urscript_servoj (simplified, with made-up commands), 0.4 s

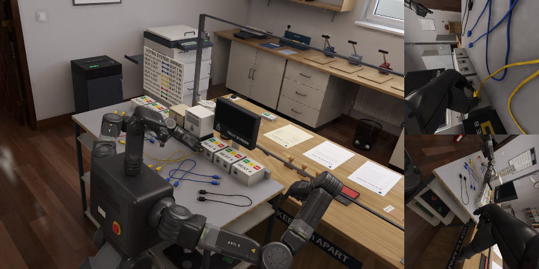R joints 78 61 -37 76 106 -99 -78, 507 -396 1072, 34 0 -94, 0 100 0, 72, tips 15 -12 123, 15 106 124, 6 44 74, -10 40 66, -22 39 59. L joints 91 57 -97 75 138 -34 -120, 649 303 915, 74 -3 -67, 4 100 -1, 6, tips 17 -33 124, 16 -63 125, 7 -45 63, -10 -43 56, -22 -42 51. Torso joints 250. Base. Camera -538 -845 1941, 63 60 -49, 72 -69 9
right: servoj([1.3649, 1.0662, -0.6444, 1.3316, 1.8459, -1.7305, -1.3539])
right: rq_move(64)
right: set_thumb([0.015, -0.012, 0.123])
right: set_index([0.015, 0.106, 0.124])
right: set_middle([0.006, 0.044, 0.074])
right: set_ring([-0.010, 0.040, 0.066])
right: set_little([-0.022, 0.039, 0.059])
left: servoj([1.5806, 0.9971, -1.6939, 1.3131, 2.4112, -0.5998, -2.0924])
left: rq_move(240)
left: set_thumb([0.017, -0.033, 0.124])
left: set_index([0.016, -0.063, 0.125])
left: set_middle([0.007, -0.045, 0.063])
left: set_ring([-0.010, -0.043, 0.056])
left: set_little([-0.022, -0.042, 0.051])
set_torso([0.250])
set_base([0.000, 0.000, 0.0000])

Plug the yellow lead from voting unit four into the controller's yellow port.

right: rq_move(65)
right: set_middle([0.006, 0.043, 0.075])
right: set_little([-0.021, 0.039, 0.060])
left: servoj([1.8831, 1.1999, -1.9733, 1.6664, 1.9895, -0.3979, -1.4766])
left: rq_move(210)
left: set_thumb([0.015, -0.025, 0.125])
left: set_index([0.016, -0.070, 0.125])
left: set_middle([0.007, -0.044, 0.071])
left: set_ring([-0.010, -0.041, 0.063])
left: set_little([-0.021, -0.040, 0.056])
set_base([0.000, 0.000, -0.0001])
